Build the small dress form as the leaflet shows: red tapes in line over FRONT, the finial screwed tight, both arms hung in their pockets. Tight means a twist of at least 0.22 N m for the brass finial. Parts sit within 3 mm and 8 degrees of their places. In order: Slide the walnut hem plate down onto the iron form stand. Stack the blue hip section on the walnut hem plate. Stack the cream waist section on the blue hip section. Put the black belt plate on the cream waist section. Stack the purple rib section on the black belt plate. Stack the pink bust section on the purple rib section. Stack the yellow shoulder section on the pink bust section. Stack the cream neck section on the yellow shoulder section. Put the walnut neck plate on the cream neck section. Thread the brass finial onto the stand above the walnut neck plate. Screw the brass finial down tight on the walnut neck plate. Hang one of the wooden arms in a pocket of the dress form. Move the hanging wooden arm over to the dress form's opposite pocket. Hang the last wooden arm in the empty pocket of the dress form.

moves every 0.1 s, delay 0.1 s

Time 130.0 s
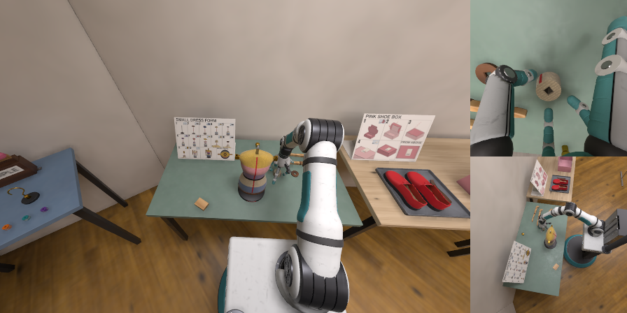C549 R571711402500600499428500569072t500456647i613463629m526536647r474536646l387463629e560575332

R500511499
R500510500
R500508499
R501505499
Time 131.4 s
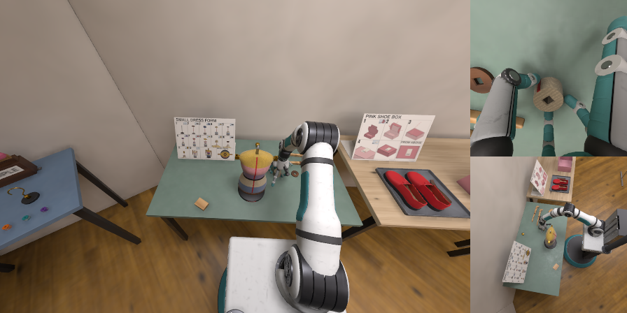C549 R571716402500600500428500569057t500465647i613463629m522530647r478530646l387463629e560578334

Rt500506500m497496500r503496500
Rt500506500m497496500
Rt500502499m499499499r500499500
Rt500513494i498501502m493490495r507491496l503501503
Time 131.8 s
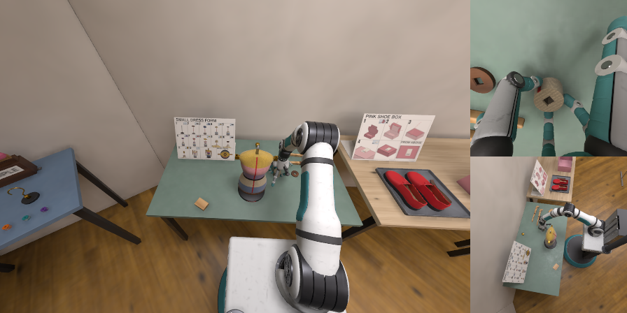C549 R571716402500600500428500569048t500470648i613463629m519527647r480527647l387463629e560578334

Rt500525486i495502504m487482489r513482490l505502505
Rt500532480i493502506m482476485r518476485l506502505
Rt500530481i494502505m483476485r517476485l506502505
R500494499i494502505l506502505
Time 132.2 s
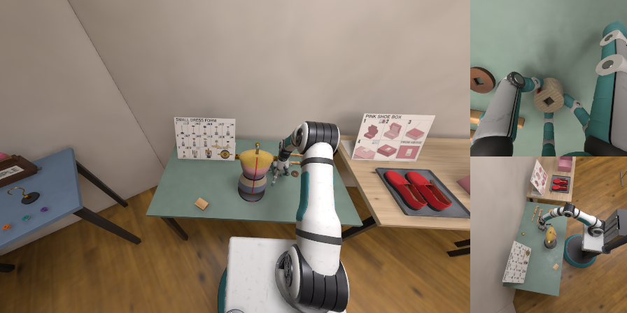C549 R571716402500600500428500569045t500473646i609465633m518526646r481527646l391465633e560578334

R500484499i494502505l506502505
R501471501501501500500i494502504l506502504
R502458503500504500500i494502504l506502504
R503447506500509500500i495502503m483476485l505502503
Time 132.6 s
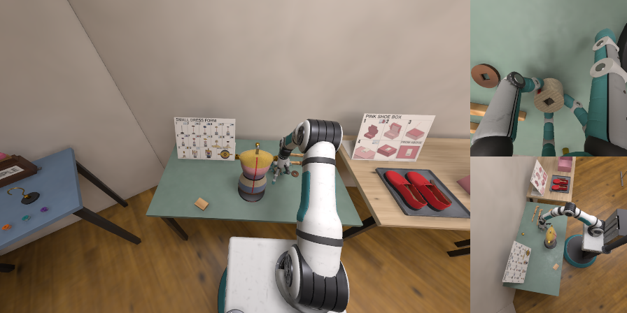C549 R571710402500600500428500570045t500473646i602467639m518526646r481527646l399467639e560574332

R503440511500514500500i494502503l506502504
R502438513500518500500
R499437512500520500500i495502503l504501502
R495437509500521500500i495502503l501500501
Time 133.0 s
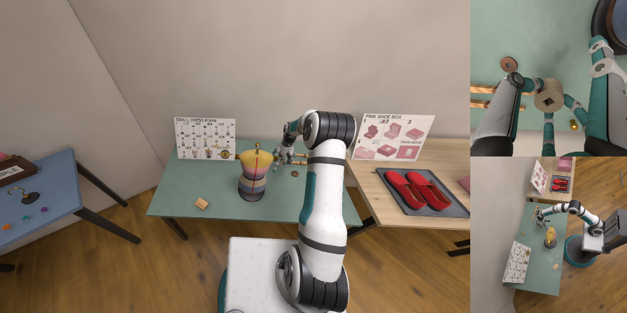C549 R572686406500600501443500582045t500473646i594469643m518526646r481527646l405469643e558563325

R491436506500521501500
R487437502500520501500
R483438498500519501500t500528482i499500500r518476484l498499498
R479440492499517501500l496499497
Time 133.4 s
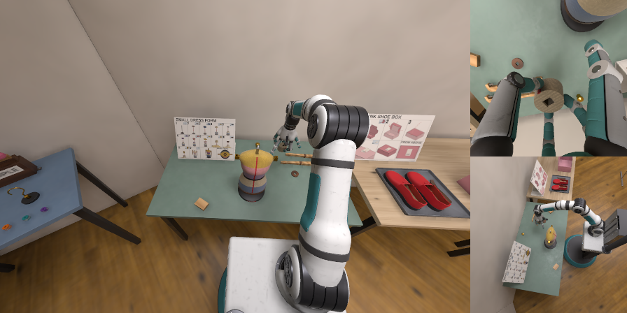C549 R568659409500600501471499596045t500473646i590471645m518526646r481527646l406469644e555553317

R476442487499514501500l497499498
R473445482500512501500t500528483m482477485l502501501
R470448477500510500500
R468452472499508500500
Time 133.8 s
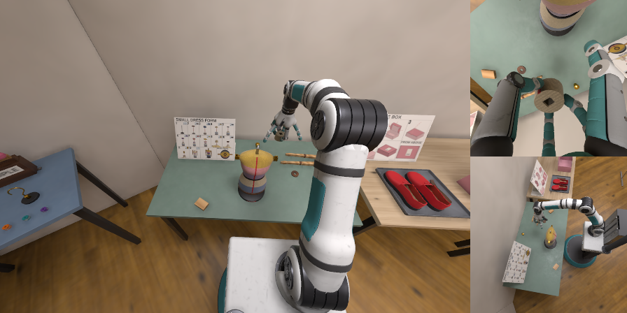C549 R558635405499600501493499600045t500473645i589471645m519526646r481527646l403469642e551544306

R466456468499506500500
R464462464499505500500l502501501
R462468460500503500500
R462478458500502501500
